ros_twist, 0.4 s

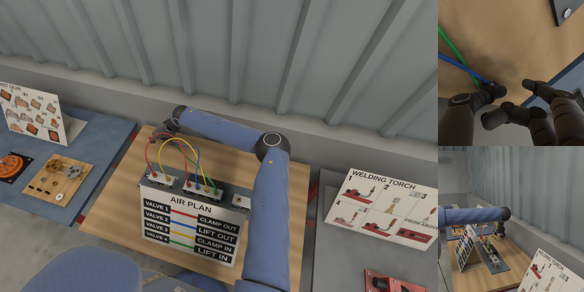R 768 437 37, 5 57 -82, -67 63 40, 0, tips 0 -19 170, 15 31 178, -15 -25 119. Base. Camera 195 -134 1063, 52 19 -84, 33 -94 -1

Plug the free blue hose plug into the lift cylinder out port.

twist: {linear: {x: 0.005, y: -0.015, z: 0.021}, angular: {x: 0.00, y: 0.00, z: 0.00}}
gripper: {position: 0.002}
thumb: {thumb_x: 0.000, thumb_y: 0.000, thumb_z: -0.008}
index: {index_x: 0.000, index_y: 0.000, index_z: 0.000}
middle: {middle_x: 0.000, middle_y: 0.000, middle_z: 0.000}
cmd_vel: {linear: {x: 0.000, y: 0.000}, angular: {z: 0.000}}
